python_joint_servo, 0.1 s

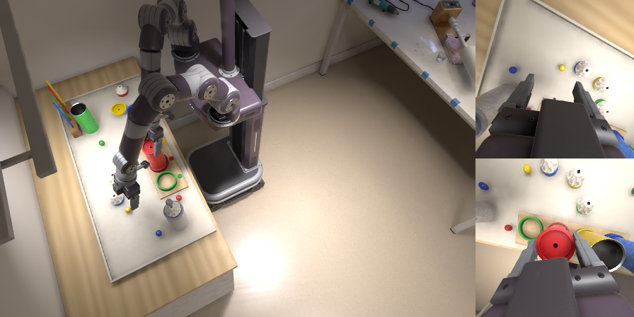R joints -51 22 30 93 -26 20 52, 373 144 978, 30 13 -95, 37 -93 -1, 72. L joints 14 33 19 94 0 17 1, 527 307 961, 29 7 -95, 25 -97 0, 79. Torso joints 748. Base. Camera 362 883 2101, -22 -42 -88, -89 46 0
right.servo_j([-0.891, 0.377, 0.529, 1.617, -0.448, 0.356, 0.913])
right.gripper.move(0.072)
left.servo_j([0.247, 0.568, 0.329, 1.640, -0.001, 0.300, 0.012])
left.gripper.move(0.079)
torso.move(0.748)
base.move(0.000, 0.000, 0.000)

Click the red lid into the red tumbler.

right.servo_j([-0.891, 0.369, 0.509, 1.623, -0.419, 0.388, 0.881])
right.gripper.move(0.062)
left.servo_j([0.246, 0.562, 0.329, 1.645, -0.002, 0.300, 0.013])
